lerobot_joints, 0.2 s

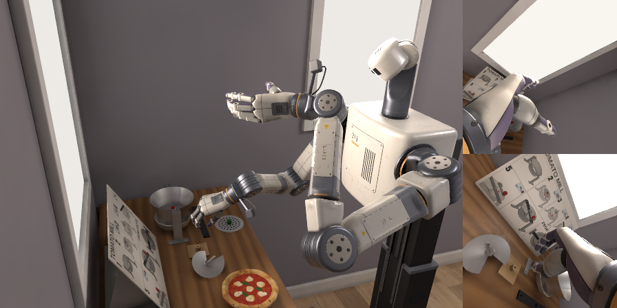R joints 14 25 -26 115 -9 -77 21, 561 -237 151, 24 -35 -90, 97 11 22, 25, tips 15 27 124, 23 67 125, 6 67 125, -10 40 66, -22 39 60. L joints 72 13 -32 128 38 -84 136, 463 -57 670, 20 -98 4, -97 -19 17, 96, tips 15 12 123, 21 -106 124, 4 -106 125, -13 -107 122, -28 -104 102. Torso joints 853. Camera 792 916 965, -25 -87 -42, -96 27 0
{"right_j1.pos": 14.4, "right_j2.pos": 25.4, "right_j3.pos": -26.3, "right_j4.pos": 114.7, "right_j5.pos": -8.8, "right_j6.pos": -77.4, "right_j7.pos": 20.6, "right_grip.pos": 26, "right_thumb_x.pos": 14.8, "right_thumb_y.pos": 27.1, "right_thumb_z.pos": 124.1, "right_index_x.pos": 23.5, "right_index_y.pos": 67.0, "right_index_z.pos": 125.2, "right_middle_x.pos": 6.2, "right_middle_y.pos": 66.9, "right_middle_z.pos": 125.4, "right_ring_x.pos": -10.1, "right_ring_y.pos": 40.2, "right_ring_z.pos": 65.7, "right_little_x.pos": -21.7, "right_little_y.pos": 38.7, "right_little_z.pos": 59.8, "left_j1.pos": 72.5, "left_j2.pos": 13.1, "left_j3.pos": -32.3, "left_j4.pos": 128.3, "left_j5.pos": 37.6, "left_j6.pos": -84.2, "left_j7.pos": 136.0, "left_grip.pos": 100, "left_thumb_x.pos": 15.0, "left_thumb_y.pos": 12.0, "left_thumb_z.pos": 123.1, "left_index_x.pos": 21.1, "left_index_y.pos": -105.6, "left_index_z.pos": 124.2, "left_middle_x.pos": 4.0, "left_middle_y.pos": -106.2, "left_middle_z.pos": 125.3, "left_ring_x.pos": -12.6, "left_ring_y.pos": -106.9, "left_ring_z.pos": 121.5, "left_little_x.pos": -28.1, "left_little_y.pos": -104.4, "left_little_z.pos": 102.2, "t1.pos": 853.3}

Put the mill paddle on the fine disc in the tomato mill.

{"right_j1.pos": 13.2, "right_j2.pos": 18.3, "right_j3.pos": -34.3, "right_j4.pos": 112.9, "right_j5.pos": -24.4, "right_j6.pos": -80.0, "right_j7.pos": 24.7, "right_grip.pos": 26, "right_thumb_x.pos": 14.9, "right_thumb_y.pos": 26.9, "right_thumb_z.pos": 124.1, "right_index_x.pos": 23.4, "right_index_y.pos": 66.5, "right_index_z.pos": 125.2, "right_middle_x.pos": 6.2, "right_middle_y.pos": 66.8, "right_middle_z.pos": 125.4, "right_ring_x.pos": -10.2, "right_ring_y.pos": 40.1, "right_ring_z.pos": 65.3, "right_little_x.pos": -21.4, "right_little_y.pos": 38.7, "right_little_z.pos": 59.9, "left_j1.pos": 72.5, "left_j2.pos": 13.1, "left_j3.pos": -32.3, "left_j4.pos": 128.3, "left_j5.pos": 37.6, "left_j6.pos": -84.2, "left_j7.pos": 136.0, "left_grip.pos": 100, "left_thumb_x.pos": 15.0, "left_thumb_y.pos": 12.0, "left_thumb_z.pos": 123.1, "left_index_x.pos": 21.1, "left_index_y.pos": -105.6, "left_index_z.pos": 124.2, "left_middle_x.pos": 4.0, "left_middle_y.pos": -106.2, "left_middle_z.pos": 125.3, "left_ring_x.pos": -12.6, "left_ring_y.pos": -106.9, "left_ring_z.pos": 121.5, "left_little_x.pos": -28.2, "left_little_y.pos": -104.4, "left_little_z.pos": 102.2, "t1.pos": 853.3}
